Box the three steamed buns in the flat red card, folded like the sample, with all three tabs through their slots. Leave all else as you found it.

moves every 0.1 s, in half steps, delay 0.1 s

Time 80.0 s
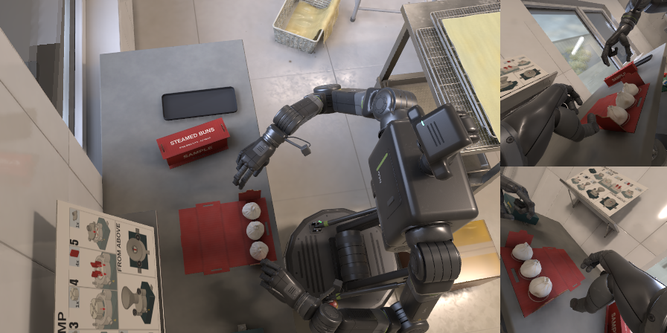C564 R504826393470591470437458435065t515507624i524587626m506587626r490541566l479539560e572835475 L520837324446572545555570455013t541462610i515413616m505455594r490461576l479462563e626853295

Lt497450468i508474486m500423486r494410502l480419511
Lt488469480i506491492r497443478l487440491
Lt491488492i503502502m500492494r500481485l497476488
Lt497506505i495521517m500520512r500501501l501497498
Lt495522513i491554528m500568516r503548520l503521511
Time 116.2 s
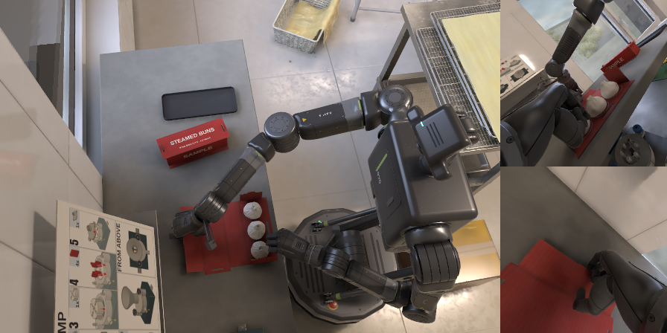C564 R459857354511599502402511483018t517523606i517570607m506544574r490540566l479539560e528796418 L523850352437575519567565464000t521457581i518456623m506457574r490460567l478461560e638855306

L497512505500498500500
L492528507e499500502
L492534507500498500500e499498493
L496528504e499498488
L497520501e499498493
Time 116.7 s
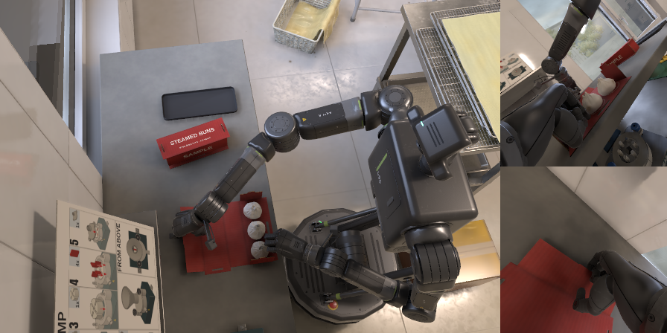C564 R459857354511599502402511483018t517523606i517570607m506544574r490540566l479539560e528796418 L522855353437575518568565465000t521457581i518456623m506457574r490460567l478461560e638854306

L496514498e498500495
R496498500 L490514497e491502496
R489500499 L484514496i499498501e484504496
R484500496 L479514496e481504497
R482500496 L478512496i499496501e481502497
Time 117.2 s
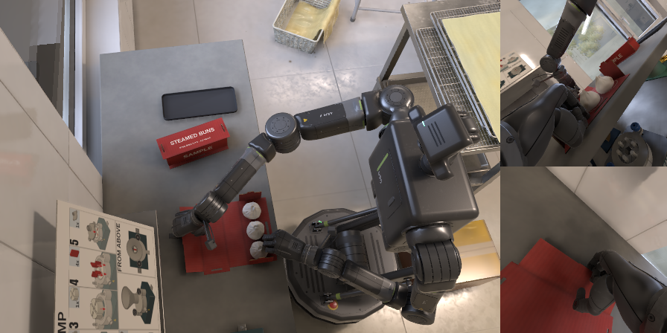C564 R459857354511599502402511483018t517523606i517570607m506544574r490540566l479539560e529796417 L521856353436575519567566466000t521457581i518455623m506457574r490460567l478461560e636855305

Ri500500501 L484512496i499495501e486502497
Le494500499
hold
R499500502 Li499495502
Li499494502
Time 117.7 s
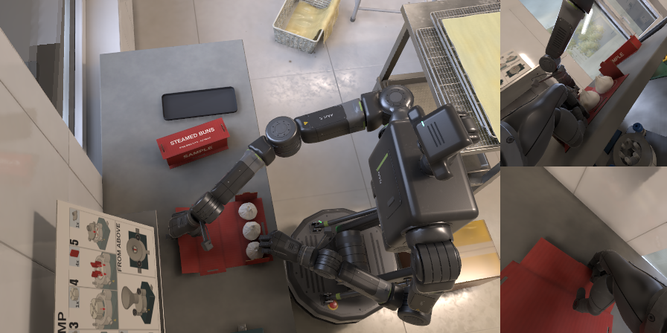C564 R457857354511599502402511483019t517523606i517571608m506544574r490540566l479539560e529796414 L518856352436575519567566466000t521457581i517454624m506457574r490460567l478461560e634855305

R502494501i500499499 L498514499
R506478501500498500500 L499518502499498497500
R511464501 L501520503
R513460502500496500500 L499518502
R514458503t500501500
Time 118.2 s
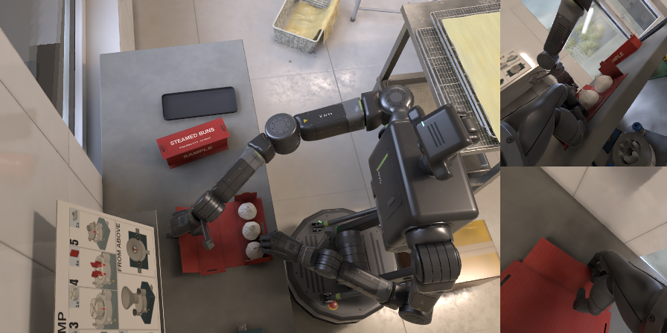C564 R458853354511599502402511483019t517523606i517572608m506544574r490540566l479539560e528794417 L519857352436575519567566466000t521456581i516448626m506457574r490460567l478461560e635855306

R518454504499498502500t500504499i501494498m500500499r500500498l500500499
R524448505t501508498i502490496m500500497r500500497l500500497e490474538 Li500502499
R530446506499500502500t501514496i503484493m500500497
R538448508499500502500m500500497r500500497l501500497
R545452509499500502500t501510497i502487494m500500497r500500497l501500498 Li500504499
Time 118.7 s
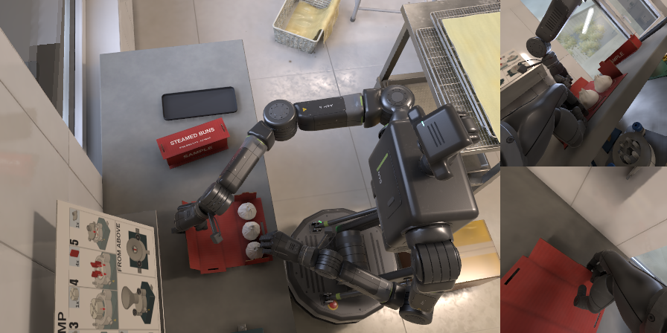C564 R464841355509600502402509481009t518531604i518567607m506543570r490540564l479539557e526789425 L519857352436575519567566466000t521456581i516447626m506457574r490460567l478461560e635855305

R549460509499500502500t500501500i501495498m500500497r500500497l501501498 Li500505499
R547468508t501503499i501493498m500500497r500500497l500500498
R541476507t501503499m500500497r500500497l500500498
R532482507i501495499m500500497l500500498 Li501506498
R522490504t500502501i501496501m500500497r500501497l500501498 Li501507498
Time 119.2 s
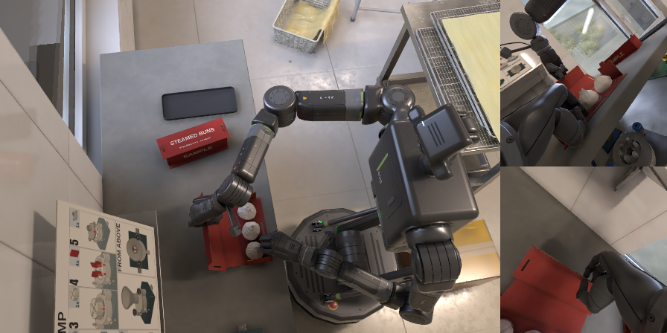C564 R475831357507600501402507482000t519540602i519557603m506543565r490540560l479540554e525786435 L519857352436574519567566466000t521456581i516447626m506457574r490460567l478461560e635855305

R510496503t499499502i500499502m500501498l500501498
R502500501t499498502i499500502
Rt499498501i499501501m500501501r499502500l500501500 Li501509497
Rt500503498i500497499m500500503r499501501l500500501 Li502510497
Rt501508495i502492496 Li502511496
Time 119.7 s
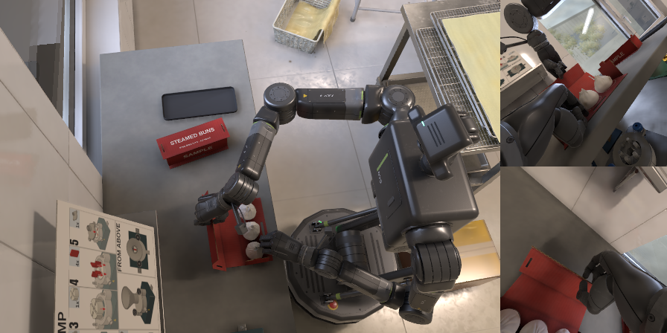C564 R478829357507600501402507481000t518538605i519558606m506544563r490541557l479541552e526785436 L519857352436574518567566467000t521456581i517448626m506457574r490460567l478461560e635855306

Rt502513492i503487493m500500501
Rm500501499r500501499l500501499 Li502511496
Rt502513493i503486493
Rm500501498r500501498 Li502511496
Li502512495
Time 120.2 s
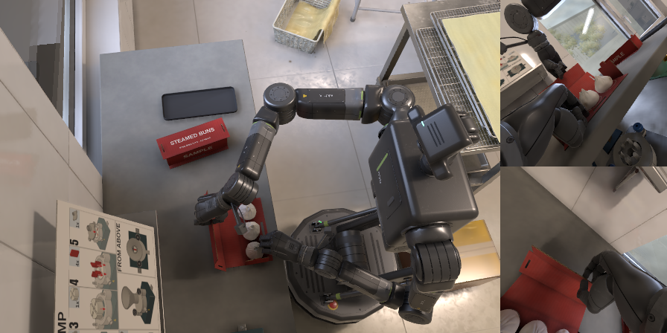C564 R478829357507600501402507481000t518540603i519556606m506545564r490542557l478542552e526785436 L518857352436574518567566467000t521456581i517450625m506457574r490460567l478461560e635855306

hold
Li502512495
R504498502500500500500
R520484505499500502500e500490513 L501520503
R537470507499498506500e500484522 L498522504
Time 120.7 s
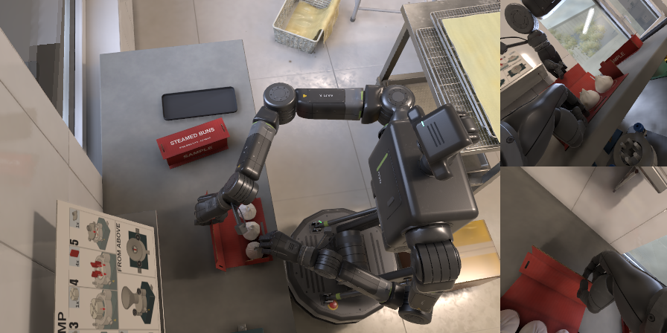C564 R478829357507600501402507481000t518541604i519555606m506545563r490543556l478542551e526785436 L518857352435574518567566467000t521456581i518450625m506457574r490460567l478461560e635855306

R547466508496498513500e502486532 Li500513495
R551472510490498520500t501514493i503485491 L498524504
R553480511487498527500 Li502513495
R553488511487498531500 L497526501
R551492510484498532500 L497526501
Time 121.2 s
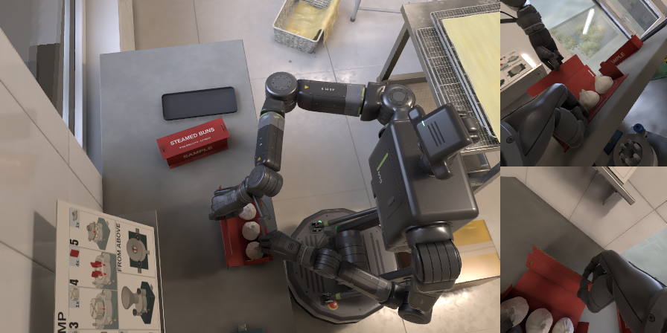C564 R489823360492600495402491480000t518541605i519555607m506545563r490543556l478542551e527784446 L518857352435574519567567467000t521456581i517452625m506457574r490460567l478461560e634855306

R551494510483498534500i503484489
R552500508479496532500e513526533 L498528504
R549506509479494530500 L498528504
R549510509479492530500 Li499510496
R549512509479492530500 L496528503
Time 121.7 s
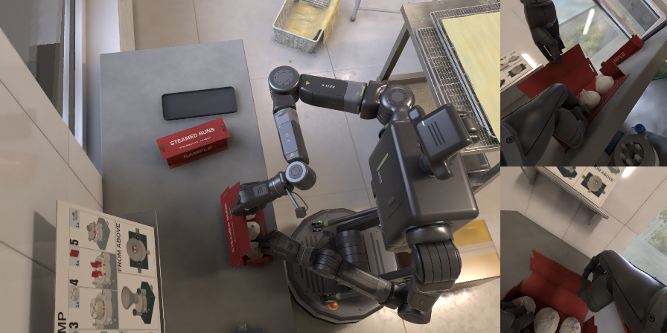C564 R502821362463591479411459481000t518541605i519555607m506545563r490543556l478542551e530790455 L517857352435574519566567467000t521456581i519453624m506457574r490460567l478461560e634855306

R546514507479492530500 L496528503
R543518508479490530500e526546529
R541522507480488530500e529544528
R541526507480488530500e530546526 Li501508497
R538528505483490530500
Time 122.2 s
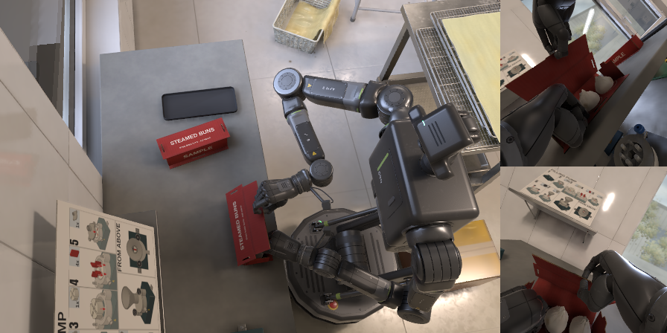C564 R514824364443571459427433485000t518541606i519555607m506545563r490543556l478542551e536802463 L517857352435574519567567467000t521456581i517454624m506457574r490460567l478461560e634855306

R535530506486490529500
R530528504491494527500t503514491
R525528504493496523500 Li501508497
R513518500497498514500
Li500507497
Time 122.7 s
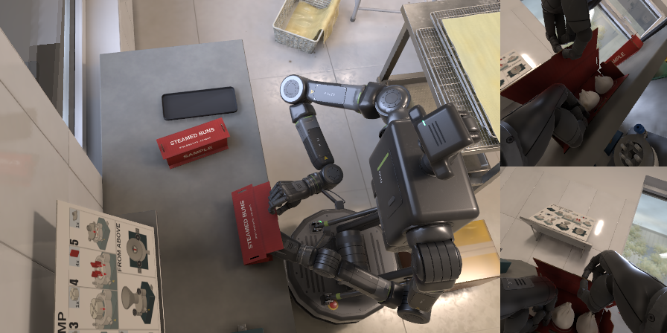C564 R523829365431550448447416490000t518541606i519555607m506545563r490543556l478542551e543813466 L517857352435574519567567467000t521456581i517453624m506457574r490460567l478461560e633855306

hold
R495504497500500500500 Li500506497
hold
hold
hold
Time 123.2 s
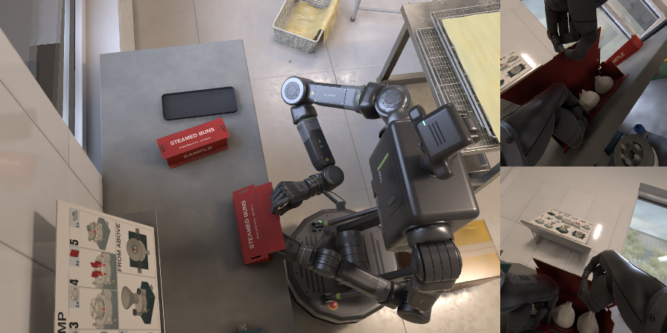C564 R524830365429547447450414490000t518541606i519555607m506545563r490543556l478542551e544814466 L517857352435574519567567467000t521457581i517454624m506457574r490460567l478461560e633855306

R491504496 L498526499
R487504496 L500526500
R485506495500500500500 L503524499i500505498
R485506495e495494497
R487504496502500501500 L503520499i500505498
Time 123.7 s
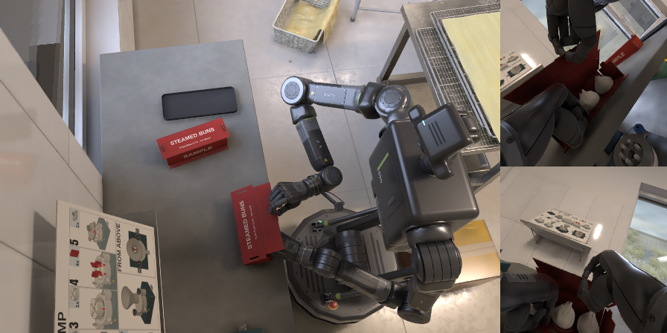C564 R522830365429547447450414490000t518541606i519555607m506545563r490543556l478542551e544814466 L518857352435574518567567467000t521457581i517453624m506457574r490460567l478461560e634855306

R488502496 L503518499i499505498
R493504496500500500500 L502510501497498496500
L501502503
L503492504
L511484501e502498492
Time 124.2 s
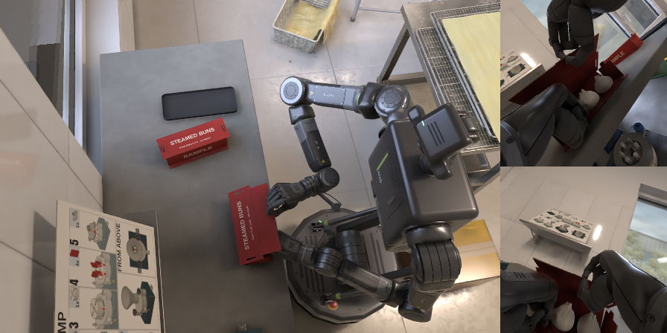C564 R520831365429546447451413490000t518541606i519555607m506545563r490543556l478542551e543813466 L518856352436575517568566467000t521456581i517452624m506457574r490460567l478461560e635855307

L534482495502502501500i500504498e524490470
L557486484504504502500i499498501e547478445
L561488454507514499500i499495502e541456386
L548488426511524496500
L526484412511530496500i500498501
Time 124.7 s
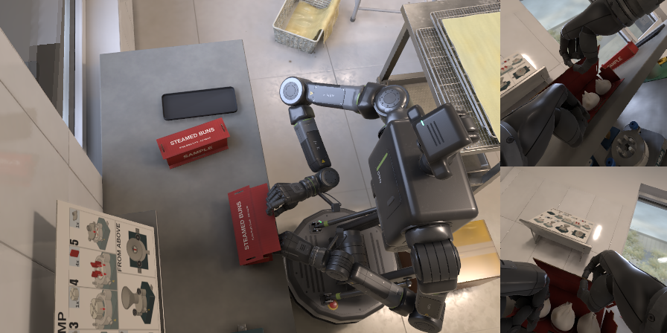C564 R520831365429546447451413490000t518541606i519555607m506545563r490543556l478542551e543814466 L528853349437575521566566465000t521457581i518455624m506457574r490460567l478461560e641851295

L507482419509530496500i500499500
R497504501 L492476427506526496500
L482466442502520496500
R501504503 L478458455499516497500i500501500
R501504503t503514490i503486491 L475456465499516497500i500500501
